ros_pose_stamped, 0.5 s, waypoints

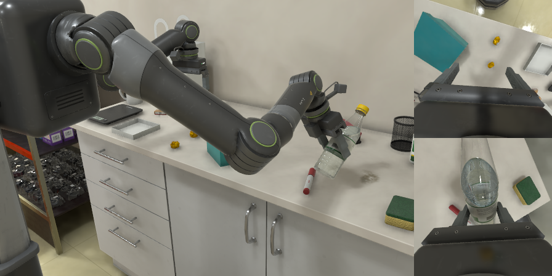R 528 -589 119, 28 -36 -89, -54 -83 17, 60. L 606 -66 202, 0 0 -100, 0 100 0, 110. Camera -450 -821 571, 77 51 -39, 53 -84 -5
right_pose: {position: {x: 0.5278, y: -0.5894, z: 0.1186}, orientation: {x: 0.938, y: -0.258, z: 0.186, w: 0.139}}
right_gripper: {position: 0.0598}
left_pose: {position: {x: 0.6057, y: -0.0663, z: 0.2019}, orientation: {x: 0.001, y: -1.000, z: -0.001, w: 0.002}}
left_gripper: {position: 0.1100}

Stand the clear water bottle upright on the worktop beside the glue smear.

right_pose: {position: {x: 0.5730, y: -0.5951, z: 0.1284}, orientation: {x: 0.827, y: -0.341, z: 0.389, w: 0.220}}
right_gripper: {position: 0.0568}
left_pose: {position: {x: 0.6054, y: -0.0661, z: 0.2023}, orientation: {x: 0.001, y: -1.000, z: 0.000, w: 0.001}}
